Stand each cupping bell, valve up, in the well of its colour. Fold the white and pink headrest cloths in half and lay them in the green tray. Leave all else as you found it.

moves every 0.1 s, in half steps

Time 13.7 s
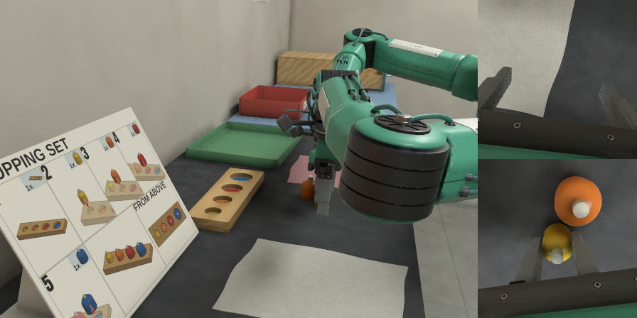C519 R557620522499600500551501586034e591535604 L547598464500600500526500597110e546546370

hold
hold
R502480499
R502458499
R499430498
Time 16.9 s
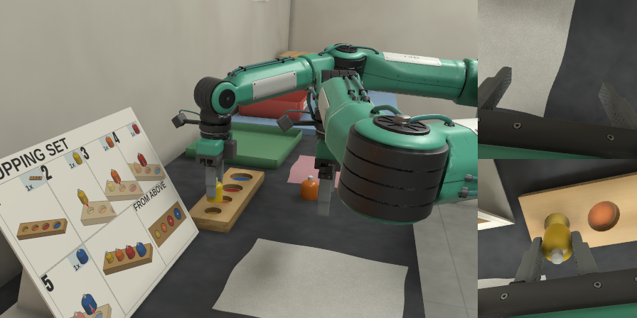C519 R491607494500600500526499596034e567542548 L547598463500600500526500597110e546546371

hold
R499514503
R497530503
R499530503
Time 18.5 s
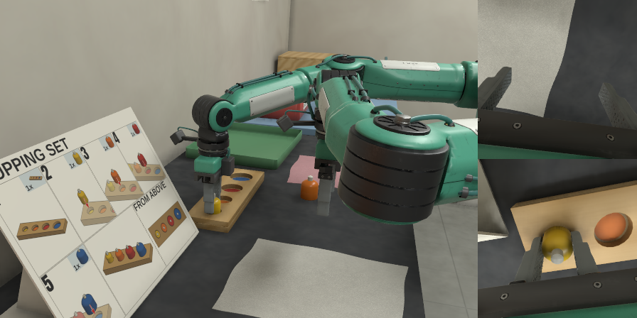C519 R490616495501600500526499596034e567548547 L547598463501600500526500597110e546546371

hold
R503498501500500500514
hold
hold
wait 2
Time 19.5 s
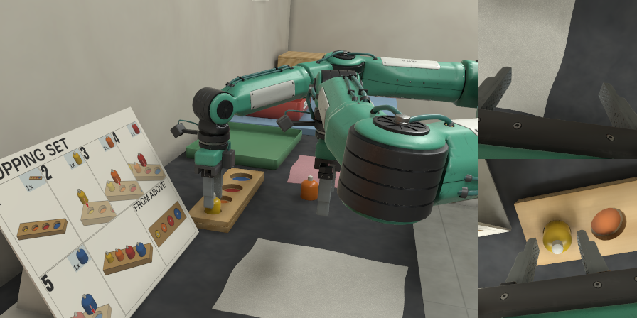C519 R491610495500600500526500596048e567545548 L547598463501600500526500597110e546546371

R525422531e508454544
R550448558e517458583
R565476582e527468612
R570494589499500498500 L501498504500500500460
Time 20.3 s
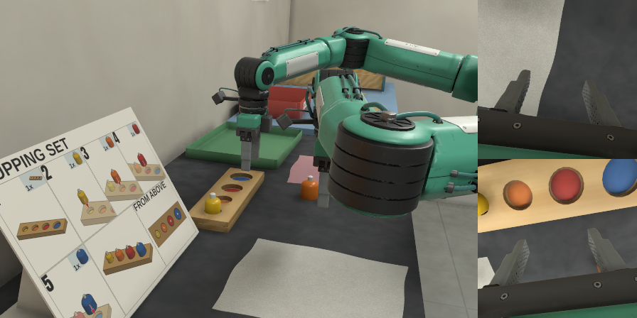C519 R513599524499600500526500597074e581533588 L547598470501600501526499597066e542546377

R573502590e559494587 L508504595
R572504588e564500585 L507504602
R572502588e570502583 L508504604
R572502588e572506577 L508504604
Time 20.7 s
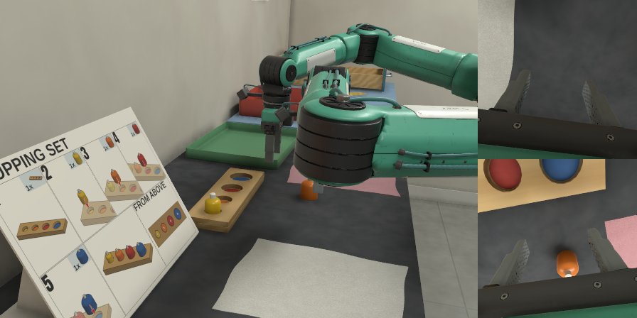C519 R528600543500600500526500596074e595532607 L548599491501600500526500597066e535546399

R571502586e576504571 L509504602501500502500
R571502584e579508566 L507506602
R571500584e584508562 L506504600
R571500584e589508558 L506504600
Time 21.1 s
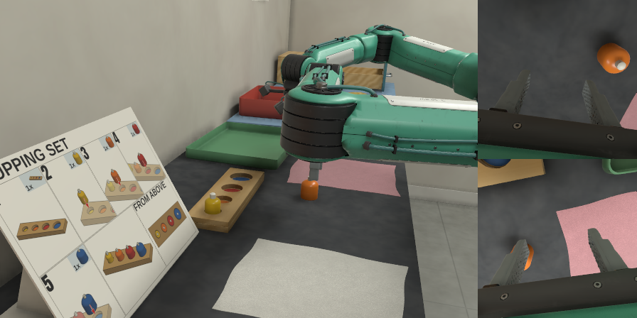C519 R543600561500600500526500597074e613533622 L550601513500600500526500597066e533546421

R571500584e588510550 L507504596
R571500584e593516548 L507504587
R571500584e595514541 L506502566
R570500583 L503500542
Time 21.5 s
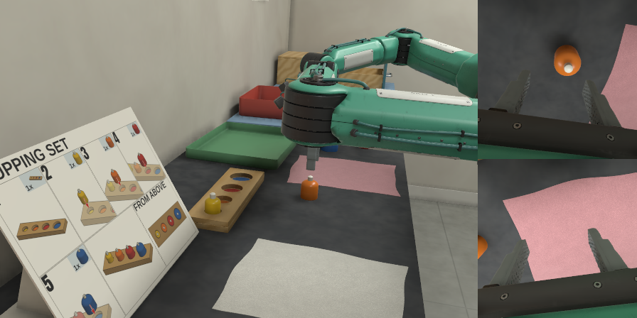C519 R557601580500600500526500596074e633535633 L551602532500600500526500597066e535547440

R569500581 L501500519
R570500583
R571500584 L502498499500502500500
R570500583
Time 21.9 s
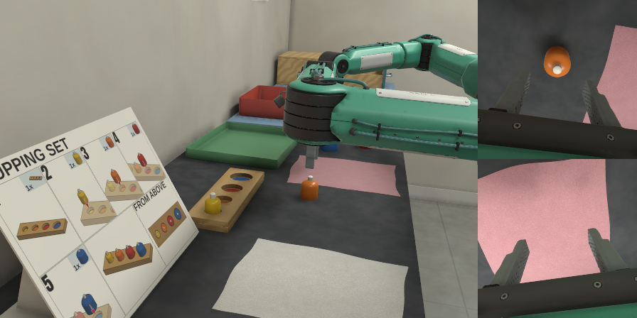C519 R572601598500600500526500597074e656541639 L551602535500600500527500596066e536547442

R571500584
R570500583
R571502584
R571502584
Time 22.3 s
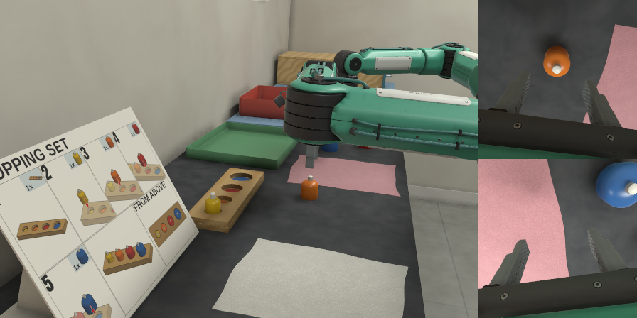C519 R586602617499600500526500597074e677547639 L551602535500600500527500596066e536547442

R571500584
R571500584
R570500583
R570500583
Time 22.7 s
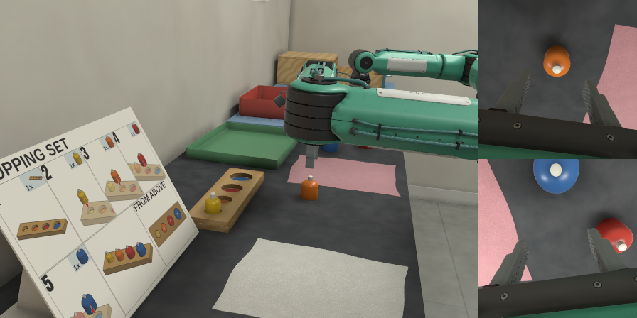C519 R601602635499600500526501597074e694552636 L551602535500600500527500596066e536547442

R567500579e550522481
R562500573e539524483
R547500557
R534498538
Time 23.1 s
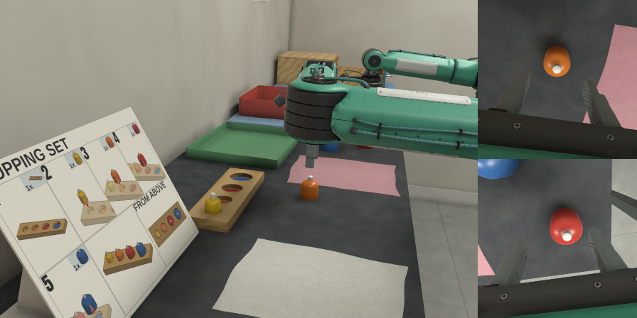C519 R613603651499600500526501597074e705557632 L551602535500600500527500596066e536547442

R518498519
hold
hold
hold
L501498497
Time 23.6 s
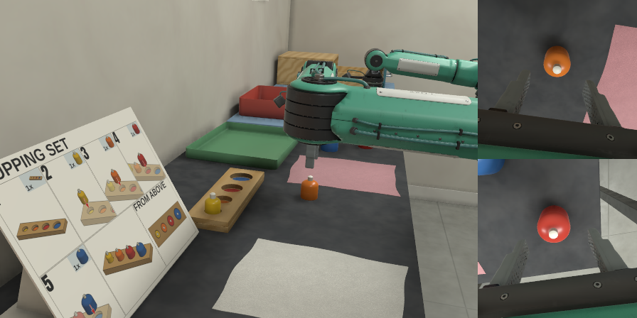C519 R615603654500600500526500597074e706557632 L551602535500600500527500596066e536547442

hold
R500498496 L500498496
R499496492
L500498496
hold
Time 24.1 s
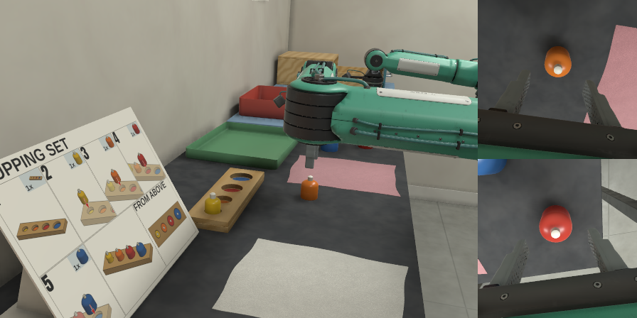C519 R615603653500600500526500596074e706557632 L550602534500600500527500596066e535547442

hold
L502512499
L502528499
L502544499500498500500
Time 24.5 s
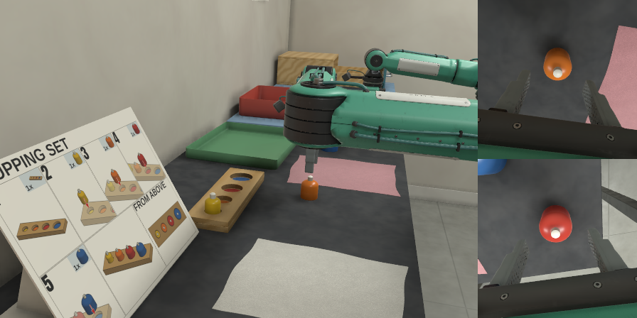C519 R615603653500600500526500597074e706557632 L550606534500600500527500596066e535549442

L500554500
L502560499
L502556499
L501546497
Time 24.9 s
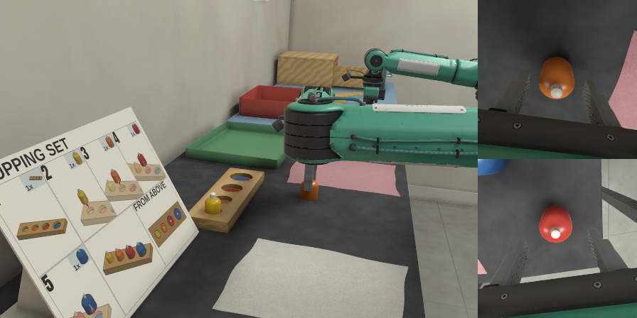C519 R615603653500600500526500597074e706557632 L551618535500600499526500597066e536556443

L499530498e501510504
L501514497e501502502
L501502497
L501498497
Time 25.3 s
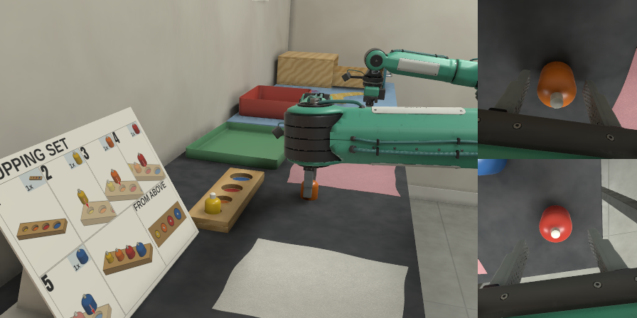C519 R615603653500600500526500597074e706557632 L551622535500600500526500597066e536557443

L499498498501500502472
hold
hold
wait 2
L501498497502500499495
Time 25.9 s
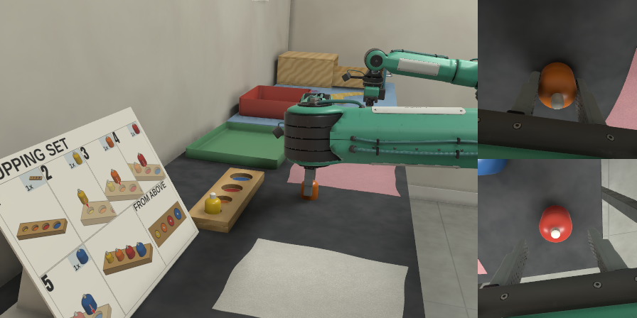C519 R615603653500600500526500597074e706557632 L550622535499600500526500597042e536557443

hold
L501498497500500500500
hold
L501496497
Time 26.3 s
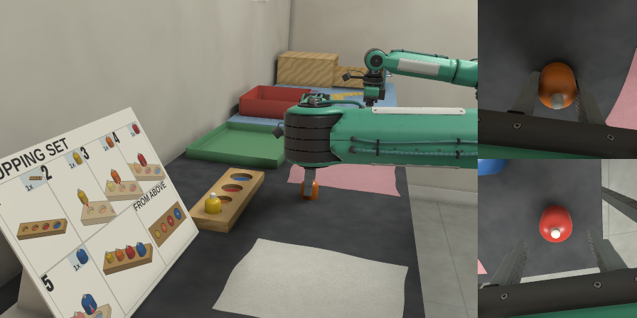C519 R615603653500600500526500597074e706557632 L550622535500600500526500597042e536557443

L501480497
R501498497 L501462497
L493438494
L481426488
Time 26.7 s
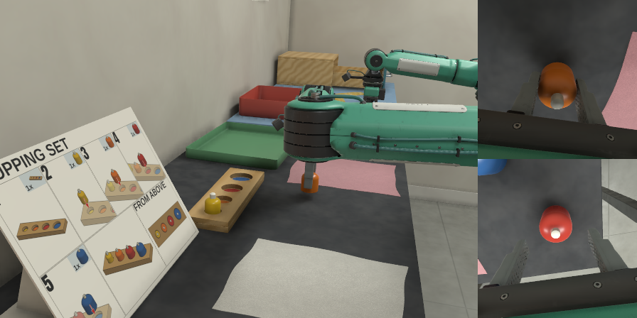C519 R615603653500600500526500597074e706557632 L550615534500600500526500597042e535554442

L450436476
L422462463
L405482457e493490458
L405494457e495490464
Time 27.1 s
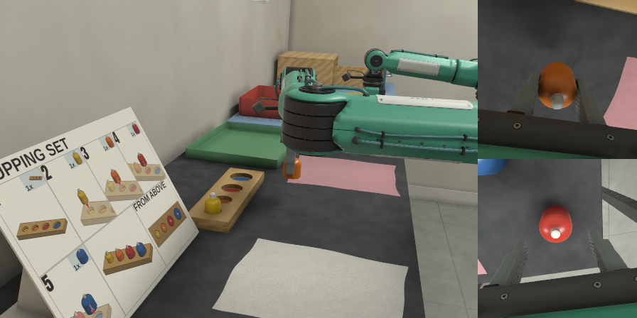C519 R615603653500600500526500597074e706557632 L535605528500600500526500597042e534549434

L407498458
L405498457
L403494458
L405498457
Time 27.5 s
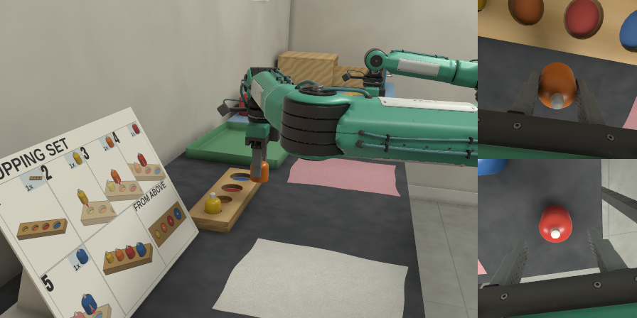C519 R615603653500600500526500597074e706558632 L514605520500600500526500596042e533549428

L412502459
L422506463e498500501
L443510475
L466512483
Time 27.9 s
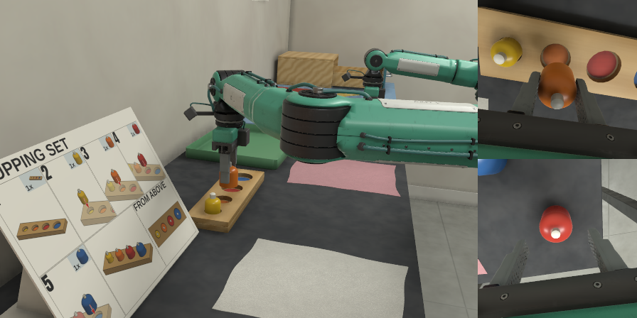C519 R615603653500600500526500597074e706557632 L497607512500600500526500597042e533549425

L488508492
hold
hold
L501498497
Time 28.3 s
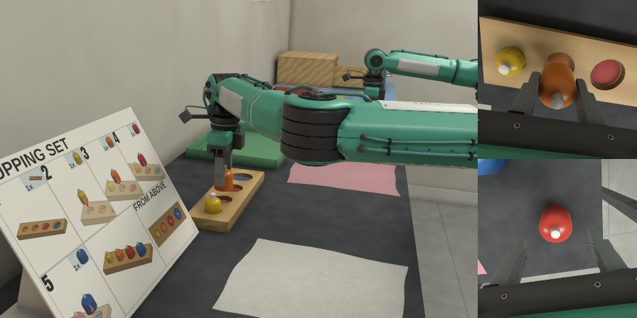C519 R615603653500600500526500597074e706557632 L496608512500600500526500597042e533550425

hold
L502508499
L501526502
L500534504
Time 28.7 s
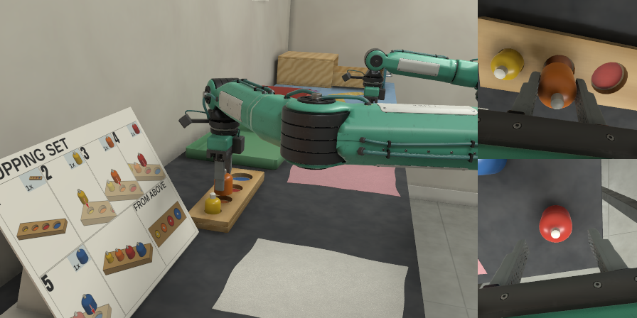C519 R615603653500600500526500597074e706557632 L496612512500600500526500597042e533552426

L499526503
L500516500
L501516497
L503518497
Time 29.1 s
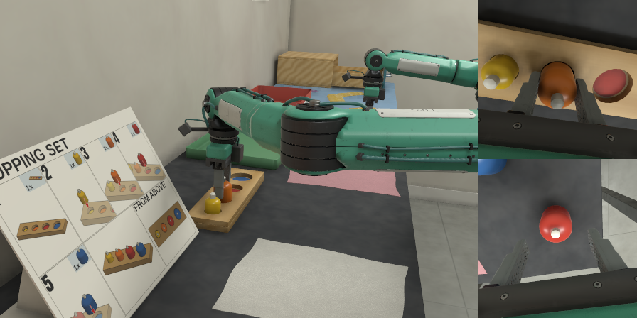C519 R615603653500600500526500597074e706557632 L495616512500600500526500596042e533555427

L501518497
L501512497
hold
hold
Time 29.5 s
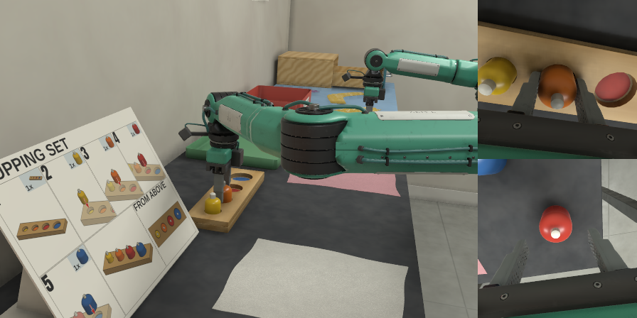C519 R615603653500600500526500597074e706557632 L495618512500600500526500596042e533556427

L501502497500500500514
hold
hold
hold
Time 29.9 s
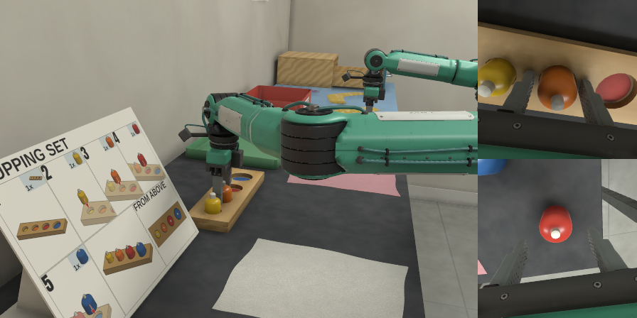C519 R615603653500600500526500597074e706557632 L495619512500600500526500596056e533556427

R501504497 L501486497
R502514495 L501468497
R502530493499500498500 L501444497e499466503
R502544493 L504422499
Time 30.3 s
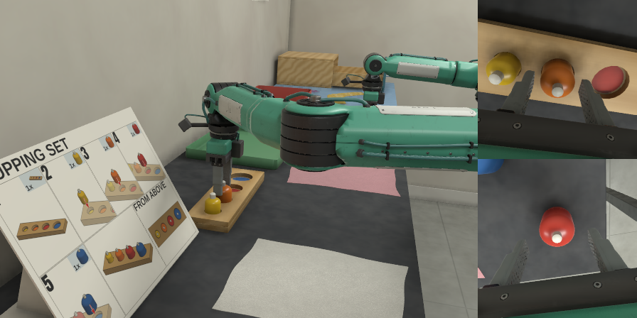C519 R615608652501600500526500597074e706557632 L495611512499600500526500597056e533553426

R502550495 L502422499
R503552497 L502438499
R501546497 L501462497
R501532497
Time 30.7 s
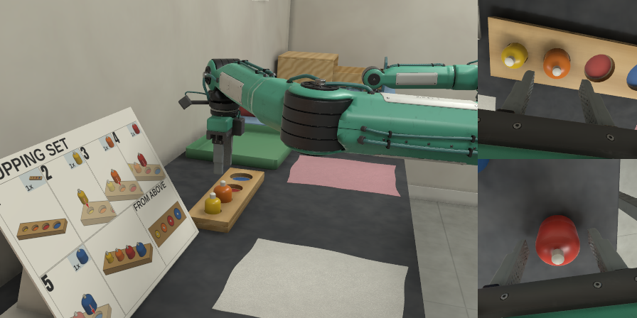C519 R615619652501600499526500597074e706557632 L495600512499600500526500597056e533546426

R501518497
hold
hold
R502496499501500502472
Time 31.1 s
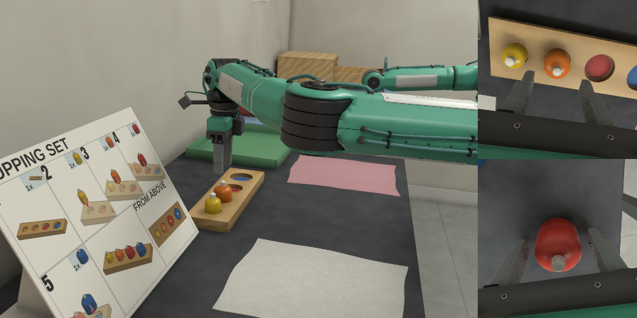C519 R615620652500600500526500596074e706557632 L495600512500600500526500597056e533546427

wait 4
R501498497500500500495
hold
hold
R501478497 L507498480500508500494
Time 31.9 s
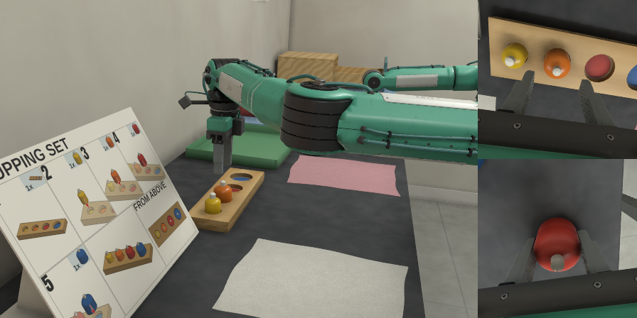C519 R615620652500600500526500596050e706557632 L495600512500600500526500597056e533546427

R501456497 L515498460500516500500
R498426494 L521498438500526500500
R494408489 L527498425500532500500
R477406472 L528498417500536500500e504498419
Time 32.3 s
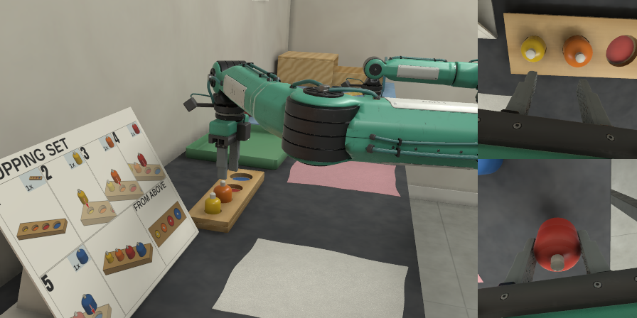C519 R614607652500600500526500597050e706557632 L499600501499600500542500591050e533547414

R459420454e456486519 L530500416500538500500e507496416
R441450435 L530500416500538500500
R428476425 L530502416499536498500
R424492418 L530498416499536498500
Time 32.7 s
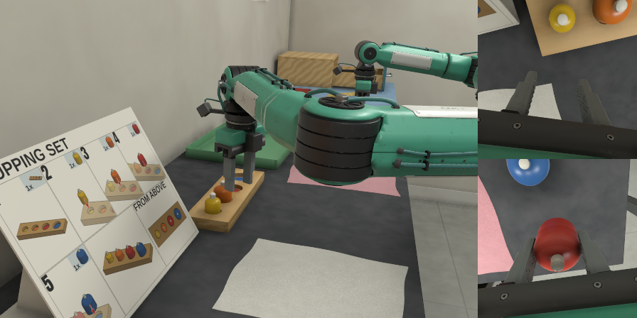C519 R603596639500600500526500597050e695553636 L506600484499600500566500575050e536547395

R423496416 L530500416499538498500
R424498418 L530500416500538500500
R424498418e409464513 L530500416500536500500e534498425
R424498418 L530500416498536501500
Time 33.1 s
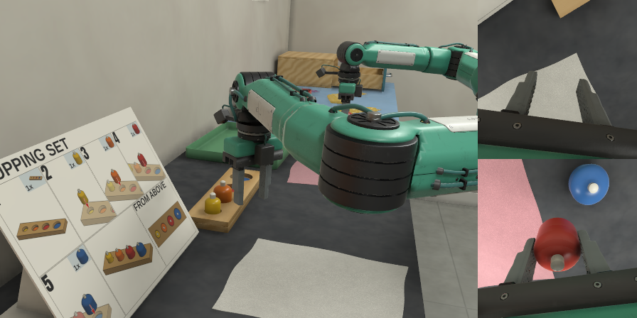C519 R586596622501600500526500597050e678546639 L512600466500600500584500555050e542548377

R424496418 L530498416498536501500
R424500418 L530500416499538498500
R424498418 L530500416499538498500
R424496418e394470485 L530500416500536500500
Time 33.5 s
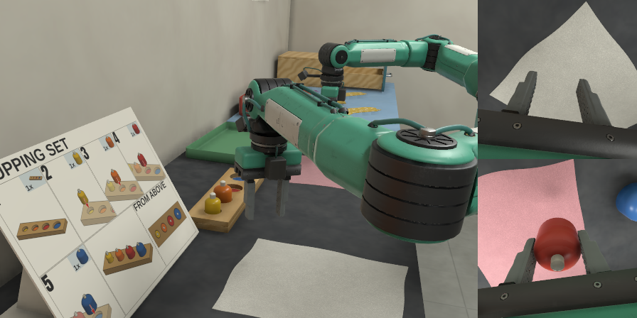C519 R570596605501600500526500596050e657540639 L518601449500600500596500529050e551548361

R424498418e393468479 L530500416500536500500
R424496418 L530498416500536500500
R424498418 L530498416498538501500
R424500418 L532500415498538501500
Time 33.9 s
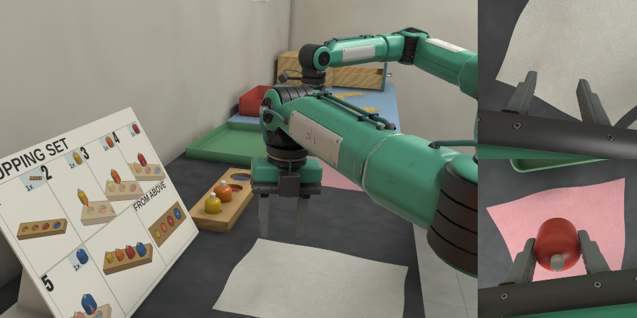C519 R554596587501600500526500597050e634535633 L524601431500600500600500503050e564549346

R424498420 L531500418500538500500
R426498419e402488450 L530500420499536498500
R424498420e403486443 L528500423497534499500
R424498420501500502500e406494438 L524500439498526501500
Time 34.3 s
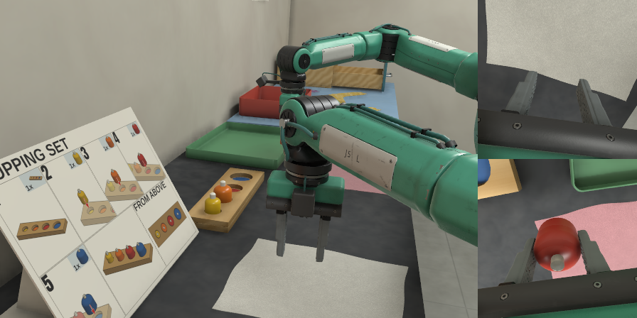C519 R537596569501600500526500596050e613532623 L530601414500600500597500476050e579550335

R424500420e410498434 L517500459500518500500
R425500421e415502430 L508498482500510500500
R423498422e417502422 L504498494
R425498421e422506418
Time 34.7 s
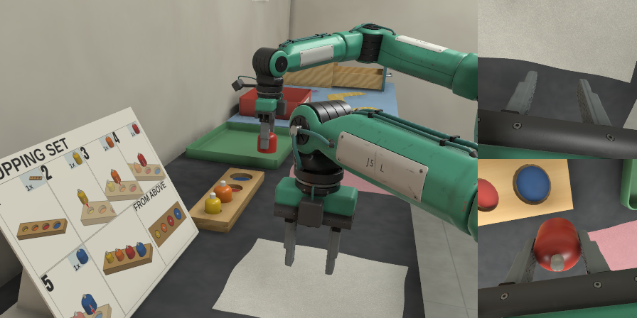C519 R521596552501600500526500596050e595532607 L532601408500600500595500467050e585550331

R427500421e426506413
R428506425
R432514429
R450532446
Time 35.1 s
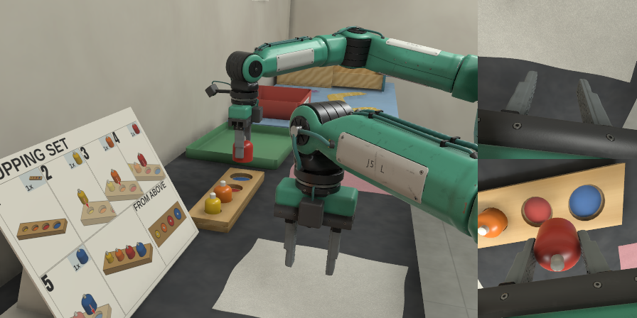C519 R505598535501600500526500596050e581534589 L532601408500600500595500468050e585550331

R468548467
R484548487 L503496503
R497538497e488522485
R503520501e495506493
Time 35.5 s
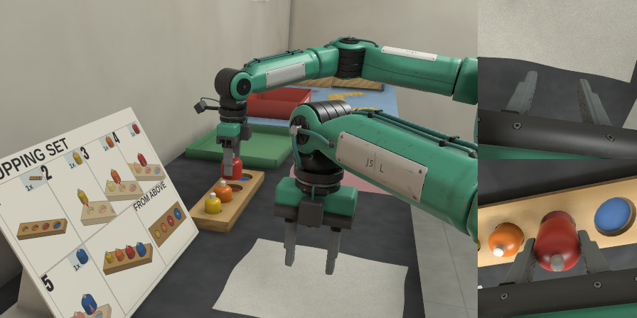C519 R500608530501600500526500596050e577540583 L532601408500600500595500468050e585550331

R503506501e495504493
hold
hold
hold
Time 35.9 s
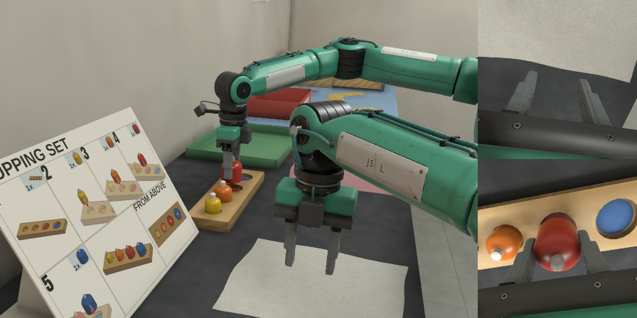C519 R500609530500600500526500596050e577540582 L532601408500600500595500468050e585550331

hold
R505496502 L503498503
R506496504 L502498506
R504498505
hold
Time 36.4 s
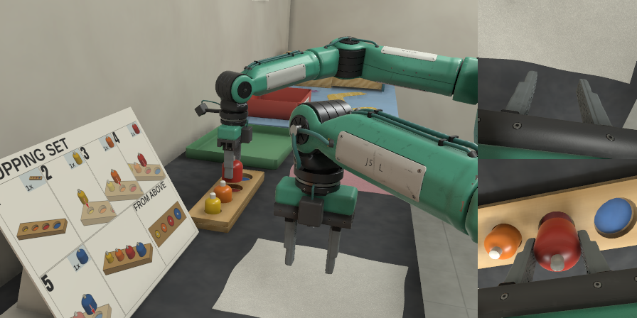C519 R500608531500600500526500596050e577540583 L532601409500600500595500468050e585550332

hold
hold
R504508499
R506516498
R504520499
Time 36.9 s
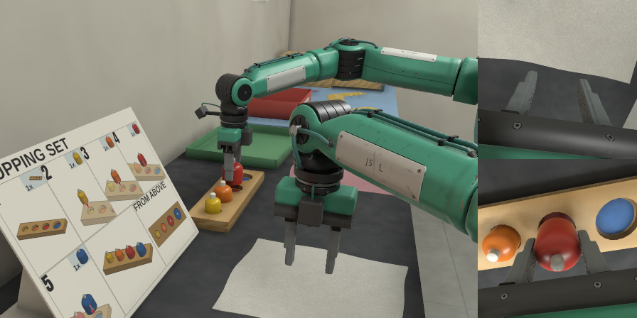C519 R501611530500600500526500596050e577541583 L532601409500600500595500468050e585550332

R503516501
R503518501
R503518501
R503518501
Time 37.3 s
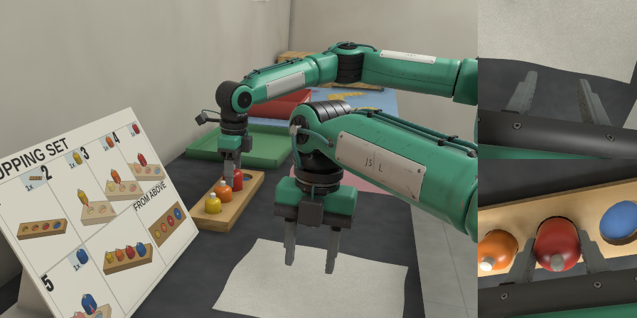C519 R501615530500600500526500596050e576544583 L532601409500600500595500468050e585550332

R503514501
R503508501
R503502501
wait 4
R502500499
hold
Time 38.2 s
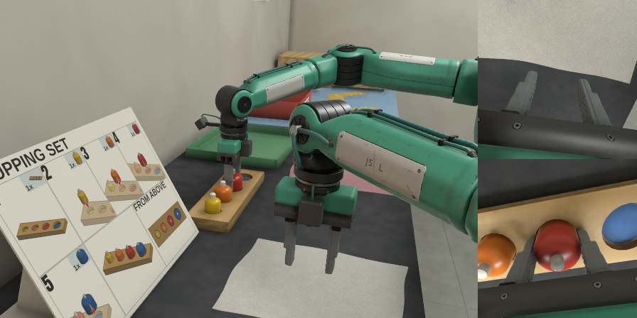C519 R501617530500600500526500596050e576545583 L532601409500600500595500468050e585550332

hold
R503500501500500500514
hold
hold
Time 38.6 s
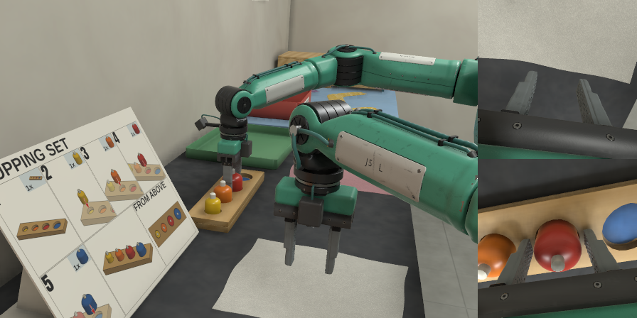C519 R501617530501600500526500596064e576545583 L532601409500600500595500468050e585550332

hold
R503488501
R503468501
R505442502e502468499
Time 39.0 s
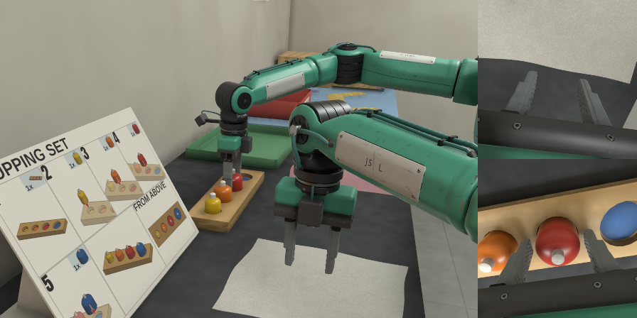C519 R501613530501600500526500596064e576544583 L532601409500600500595500468050e585550332

R507416506e505456502
R521416526500500500517e517456523
R543444556e537468557
R562474583e552482581 L503496503
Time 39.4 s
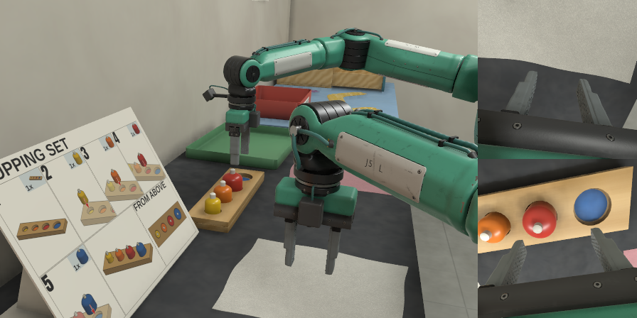C519 R507599538500600500526500596081e581535590 L532601409500600500595500468050e585550332

R570492593e564492589
R570500593e566500584
R570502593e569502579
R571502591e573500573
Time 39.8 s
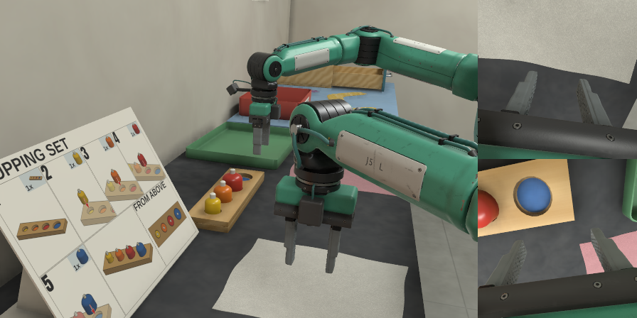C519 R521599558500600500526500597081e596533608 L532601409500600500595500468050e585550332

R571502591
R570502593
R570502593
R570502593e585504553
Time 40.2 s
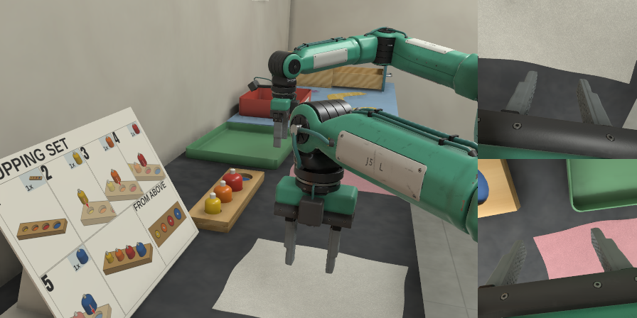C519 R535600578500600500526500597081e613535623 L532601409500600500595500468050e585550332

R570502593
R569502591
R571502591
R572502593
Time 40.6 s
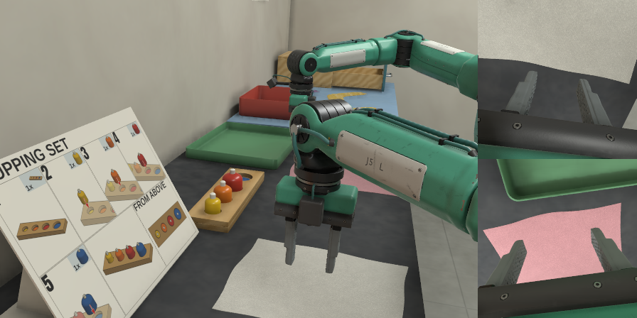C519 R550601597500600500526500597081e633537633 L532601409500600500595500468050e585550332

R572502593e590512528
R569502591e585508521
R569502591
R569502591
